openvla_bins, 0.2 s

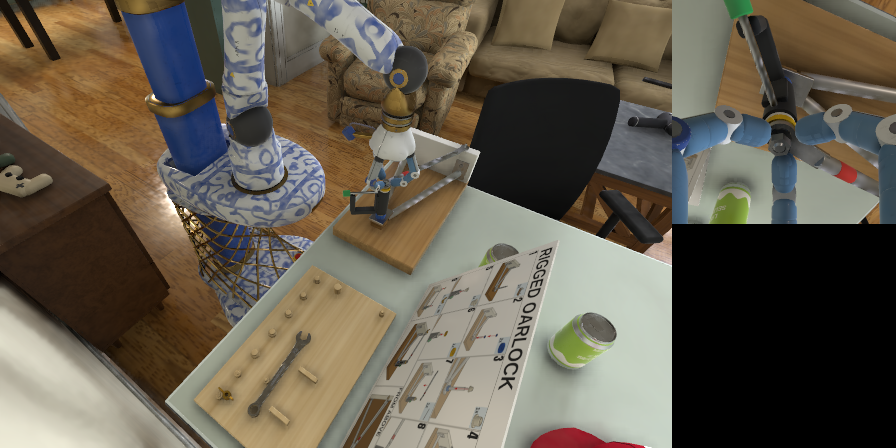R 111 -90 754, -2 67 74, 69 -53 50, 21, tips 0 -19 132, 16 8 133, -16 9 132. Base. Camera 1407, 2 -67 -74

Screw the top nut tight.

128 128 128 131 73 66 37 128 128 128 128 128 128 128 128 128 128 128 128
